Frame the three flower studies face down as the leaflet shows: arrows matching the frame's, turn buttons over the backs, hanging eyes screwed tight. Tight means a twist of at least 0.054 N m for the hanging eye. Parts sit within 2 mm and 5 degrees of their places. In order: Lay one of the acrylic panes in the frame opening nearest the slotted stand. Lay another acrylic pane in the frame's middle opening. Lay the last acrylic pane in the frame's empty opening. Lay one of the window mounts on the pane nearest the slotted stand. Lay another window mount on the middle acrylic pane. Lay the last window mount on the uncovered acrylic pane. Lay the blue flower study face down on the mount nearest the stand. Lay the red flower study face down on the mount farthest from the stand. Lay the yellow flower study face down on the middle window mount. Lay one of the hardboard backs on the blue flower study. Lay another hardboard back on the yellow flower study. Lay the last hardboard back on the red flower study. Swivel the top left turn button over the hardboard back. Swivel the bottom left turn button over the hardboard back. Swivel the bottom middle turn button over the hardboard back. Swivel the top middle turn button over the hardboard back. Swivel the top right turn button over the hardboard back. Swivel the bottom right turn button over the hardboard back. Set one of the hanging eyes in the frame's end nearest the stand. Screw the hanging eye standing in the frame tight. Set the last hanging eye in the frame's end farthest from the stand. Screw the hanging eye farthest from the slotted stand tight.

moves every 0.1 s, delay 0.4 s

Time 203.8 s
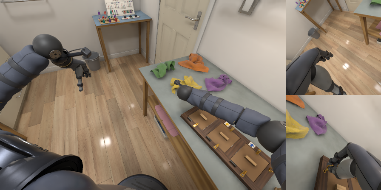C549 R586642356531595503588470536000t515541624i523549625m505553625r490543556l478542551e596585282 L431600358501599484506484401096t515512623i521394624m504394625r487393622l472396602e376577290

R500504500
R500504500
hold
hold
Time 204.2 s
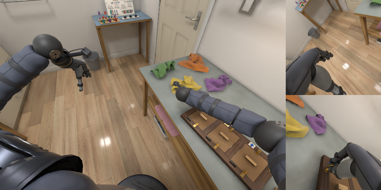C549 R586644356533594503588468536000t515541624i523549625m505553625r490543556l478542551e594586282 L431600358501599484506484401096t515512623i521394624m504394625r487393622l472396602e376577290

R500501500
hold
hold
R500501500500500501500t499506498i499498499m500496498
R500501500500499502500t500499500i500499500m500499500
